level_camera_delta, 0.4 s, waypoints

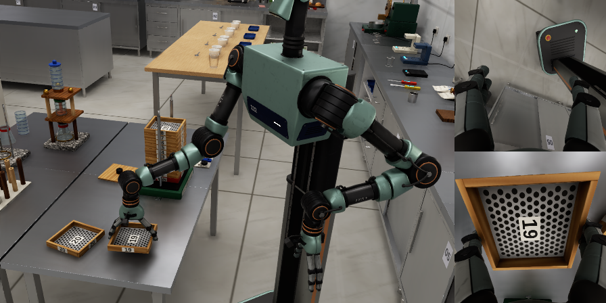R -305 1036 1307, 0 100 0, -100 0 6, 126, tips 0 -83 140, 12 82 141, -12 81 141. L 284 923 1035, 0 100 0, -22 0 98, 126, tips 0 75 145, 12 -74 147, -12 -74 147. Base. Camera 1085, 2 45 89, 100 -4 0

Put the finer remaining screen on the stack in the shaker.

R500500498t500530510i500476508m500476508 L500501498500499500500 B472480459
